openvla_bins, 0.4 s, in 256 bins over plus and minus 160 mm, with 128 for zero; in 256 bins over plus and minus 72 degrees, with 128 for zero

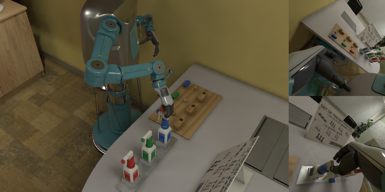R 105 76 1407, 0 73 69, 38 63 -67, 23, tips 15 28 125, 21 66 125, 4 66 125. L 26 -308 1914, -46 75 -47, -78 -60 -20, 96, tips 15 12 123, 21 -106 124, 4 -106 125. Base. Camera 1281, -1 -72 -69

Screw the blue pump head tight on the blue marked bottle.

127 127 130 128 74 77 61 128 128 128 128 128 128 128 128 128 128 128 128 128 128 128 255 128 128 128 128 128 128 128 128 128 128 128 128
